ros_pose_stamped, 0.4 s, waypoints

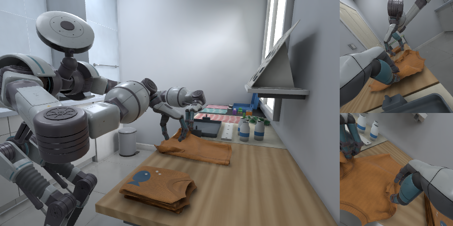R 706 -39 81, 6 0 -100, 99 -11 6, 45, tips 22 26 153, 30 90 154, 6 91 154. L 766 172 66, -5 -42 -91, 12 90 -42, 0, tips 19 -48 154, 30 -64 155, 6 -63 154. Base. Camera 816 -886 358, -15 97 -19, 99 15 1
right_pose: {position: {x: 0.7055, y: -0.0385, z: 0.0806}, orientation: {x: 0.743, y: 0.668, z: 0.023, w: 0.023}}
right_gripper: {position: 0.0446}
right_thumb: {thumb_x: 0.0215, thumb_y: 0.0255, thumb_z: 0.1534}
right_index: {index_x: 0.0300, index_y: 0.0902, index_z: 0.1544}
right_middle: {middle_x: 0.0058, middle_y: 0.0908, middle_z: 0.1543}
left_pose: {position: {x: 0.7656, y: 0.1717, z: 0.0660}, orientation: {x: -0.065, y: -0.974, z: 0.216, w: 0.011}}
left_gripper: {position: 0.0000}
left_thumb: {thumb_x: 0.0187, thumb_y: -0.0481, thumb_z: 0.1540}
left_index: {index_x: 0.0298, index_y: -0.0644, index_z: 0.1554}
left_middle: {middle_x: 0.0056, middle_y: -0.0630, middle_z: 0.1536}
base: {forward: 0.0000, left: 0.0000, turn_left: 0.000}

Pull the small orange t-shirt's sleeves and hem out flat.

right_pose: {position: {x: 0.7006, y: -0.0396, z: 0.0319}, orientation: {x: 0.770, y: 0.638, z: 0.020, w: 0.026}}
right_gripper: {position: 0.0447}
right_thumb: {thumb_x: 0.0215, thumb_y: 0.0266, thumb_z: 0.1534}
right_index: {index_x: 0.0300, index_y: 0.0897, index_z: 0.1544}
right_middle: {middle_x: 0.0058, middle_y: 0.0909, middle_z: 0.1543}
left_pose: {position: {x: 0.7654, y: 0.1717, z: 0.0660}, orientation: {x: -0.065, y: -0.974, z: 0.216, w: 0.011}}
left_thumb: {thumb_x: 0.0254, thumb_y: -0.0862, thumb_z: 0.1367}
left_index: {index_x: 0.0284, index_y: -0.0380, index_z: 0.1433}
left_middle: {middle_x: 0.0066, middle_y: -0.0531, middle_z: 0.1488}
base: {forward: 0.0000, left: -0.0001, turn_left: 0.000}
